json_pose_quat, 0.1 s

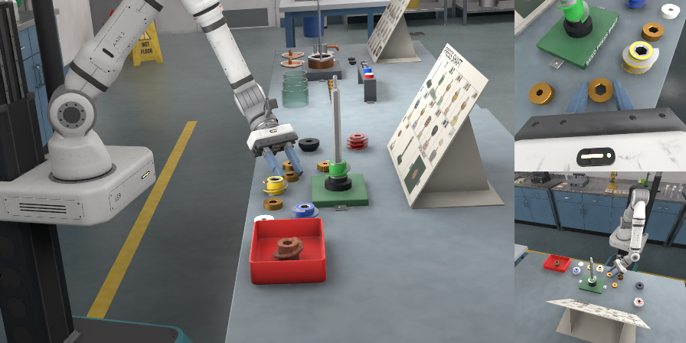R 568 76 797, 55 -53 -65, -70 -72 0, 41. Camera 1006 -1502 1383, -29 90 -33, 96 29 -7
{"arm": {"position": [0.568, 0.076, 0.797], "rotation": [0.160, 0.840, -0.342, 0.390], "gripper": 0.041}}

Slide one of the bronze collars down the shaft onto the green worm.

{"arm": {"position": [0.568, 0.076, 0.820], "rotation": [0.159, 0.841, -0.342, 0.389], "gripper": 0.029}}
